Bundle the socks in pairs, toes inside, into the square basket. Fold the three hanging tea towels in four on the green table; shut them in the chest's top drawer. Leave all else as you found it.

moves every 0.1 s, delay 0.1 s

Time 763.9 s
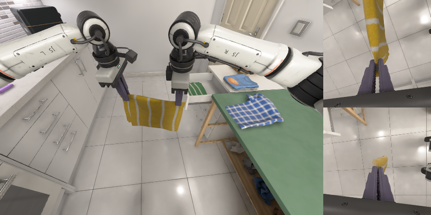C545 R518581343506598516484517403003e581530304 L464581352507598517485518403008e399531296 E500545

L501500500 B500500521
R501500499 B500500514
L501500500
R501500500 B502500501
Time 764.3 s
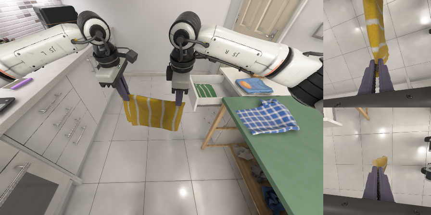C545 R519581343506598517484517403003e582531303 L464581352507598517485518403008e401531297 E500545

B506500500
B512500500
L500500501 B517500500
B522500500
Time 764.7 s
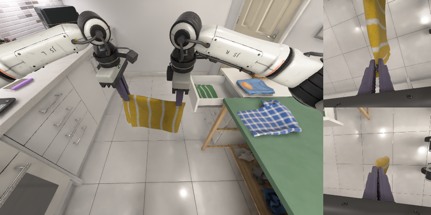C545 R519581343506598517484517403003e582531305 L464581352507598517485518403008e401531298 E500545

B527500500
B531500500
B536500500
B541500500
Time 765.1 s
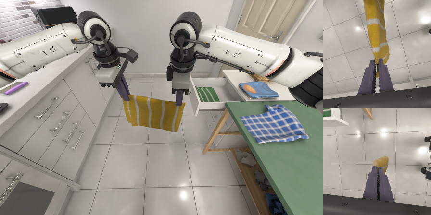C545 R519581343506598517484517403003e582531306 L464581352507598517485518403008e401531299 E500545

B545500500
B548500500
B552500500
B556500500
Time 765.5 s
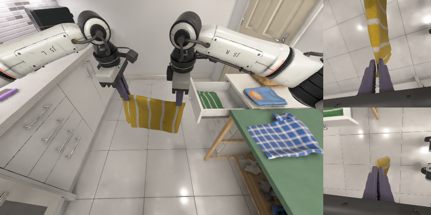C545 R519581343506598517484517403003e582531306 L464581352507598517485518403008e401531300 E500545

B559500501
B561500501
B564500500
B567500500
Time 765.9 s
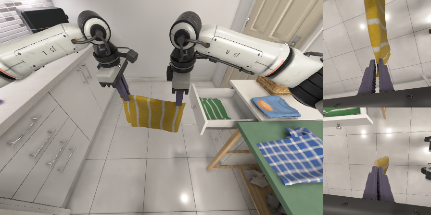C545 R519581343506598517484517403003e582531307 L464581352507598517485518403008e401531301 E500545

B569500500
B570500500
B571500500
B572500500
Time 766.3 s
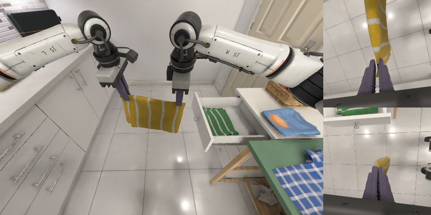C545 R519581343506598516484517403003e582531307 L464581352507598517485518403008e401531301 E500545

B572500500
B572500500
B572500500
B571500500
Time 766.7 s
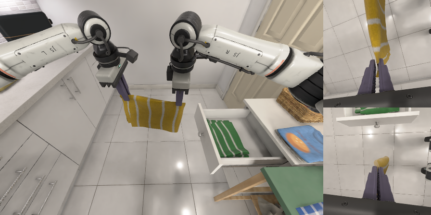C545 R519581343506598516484517403003e582531307 L464581352507598517485518403008e401531301 E500545

B570500500
B569500500
B567500500
B565500500
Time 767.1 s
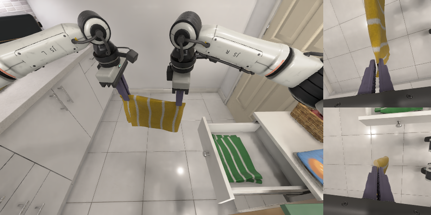C545 R519581343506598516484517403003e582531307 L464581352507598517485518403008e401531301 E500545

B563500500
B560500500
B557500500
B553500500
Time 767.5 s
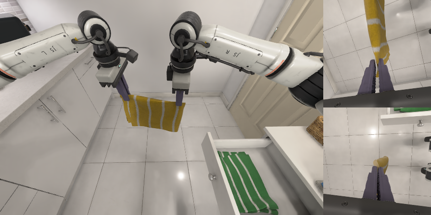C545 R519581343506598516484517403003e582531306 L464581352507598517485518403008e401531300 E500545

B550500500
B546500500
B542500500
B537500500
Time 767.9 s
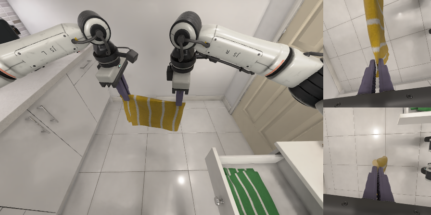C545 R519581343506598516484517403003e582531305 L464581352507598517485518403008e401531299 E500545

B533501500
B528501500
B523500500
B518499501
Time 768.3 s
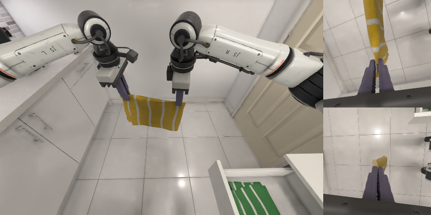C546 R519581343506598516484517403003e582531304 L464581352507598517485518403008e401531298 E500545

B513500500
B508500500
hold
B501500496
